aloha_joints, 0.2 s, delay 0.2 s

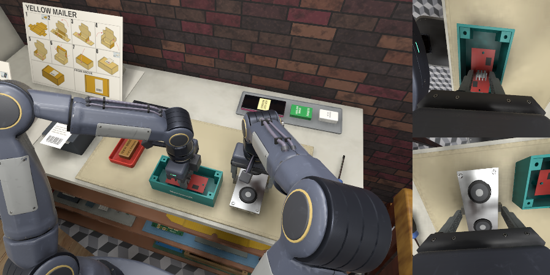R joints -15 30 1 96 -23 62 25, 469 -135 851, 0 0 -100, -5 100 0, 92. L joints -6 35 32 103 -38 65 -31, 408 40 849, 0 0 -100, 100 4 0, 36. Torso joints 385. Base. Camera 69 -184 1542, 56 25 -79, 37 -93 -4
[-0.109, 0.604, 0.552, 1.798, -0.658, 1.133, -0.539, 0.33, -0.254, 0.527, 0.016, 1.674, -0.399, 1.075, 0.437, 0.84, 0.385, 0.000, 0.000, 0.000]

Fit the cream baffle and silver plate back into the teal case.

[-0.109, 0.604, 0.552, 1.799, -0.659, 1.132, -0.538, 0.33, -0.248, 0.546, 0.010, 1.691, -0.406, 1.037, 0.443, 0.47, 0.385, 0.000, 0.000, 0.000]
